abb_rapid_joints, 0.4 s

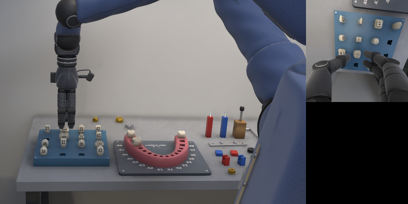R joints -42 136 27 96 -62 29 12, 769 -521 896, 0 0 -100, -47 88 0, 35, tips 0 -30 177, 15 28 178, -15 28 179. Torso joints 510. Base. Camera 94 777 1420, 27 -92 -30, -95 -31 7
MoveAbsJ [-41.6,135.8,26.5,95.8,-62.1,29.2,11.8], vmax, fine, tool0;
g_MoveTo 35.1;
Set_thumb [0.0,-29.7,176.7];
Set_index [15.2,27.5,178.4];
Set_middle [-15.2,28.4,178.6];
Set_torso [510.1];
Set_base [0.0,0.0,0.0];

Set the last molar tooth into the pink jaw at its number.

MoveAbsJ [-43.0,135.9,27.0,95.5,-61.3,28.1,14.3], vmax, fine, tool0;
g_MoveTo 35.4;
Set_thumb [0.0,-30.0,176.6];
Set_index [15.2,27.6,178.4];
Set_middle [-15.2,28.5,178.5];
Set_base [0.0,0.1,0.0];
